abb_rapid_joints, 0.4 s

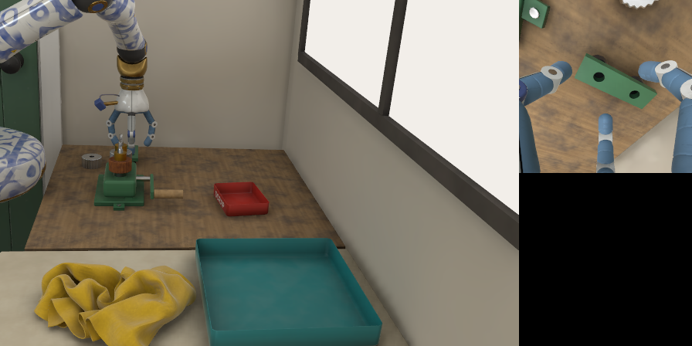R joints 16 54 65 113 -62 57 -10, 422 226 56, 1 0 -100, -1 100 0, 76, tips 0 -46 147, 40 23 146, -39 23 147. Torso joints 524. Base. Camera 444 -1360 586, 19 92 -35, 98 -17 8
MoveAbsJ [16.1,54.3,65.3,112.9,-61.7,57.2,-9.9], vmax, fine, tool0;
g_MoveTo 75.6;
Set_thumb [0.0,-46.2,146.6];
Set_index [39.7,22.9,146.4];
Set_middle [-39.1,22.7,146.7];
Set_torso [523.5];
Set_base [0.0,0.0,0.0];

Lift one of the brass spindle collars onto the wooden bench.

MoveAbsJ [31.9,46.0,78.9,116.1,-51.7,64.4,-19.5], vmax, fine, tool0;
g_MoveTo 51.8;
Set_thumb [0.0,-35.8,146.7];
Set_index [30.9,17.9,146.5];
Set_middle [-30.5,17.7,146.8];
Set_base [0.2,0.0,0.0];
